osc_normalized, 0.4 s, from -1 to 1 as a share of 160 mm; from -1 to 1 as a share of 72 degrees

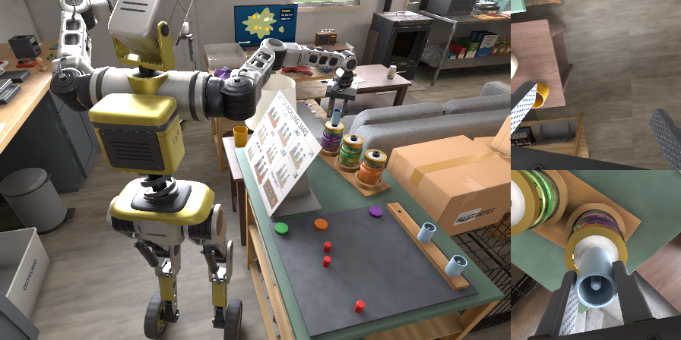R 450 -554 969, 1 0 -100, 22 98 0, 33. L 478 86 1156, 0 0 -100, 0 100 0, 110. Base. Camera -659 -343 1530, 78 8 -62, 11 -99 1

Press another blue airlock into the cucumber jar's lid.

[0.001, 0.001, -0.008, 0.003, 0.000, 0.001, 0.20, 0.000, 0.000, 0.000, 0.000, 0.000, 0.000, -1.00, 0.000, 0.000, 0.000]
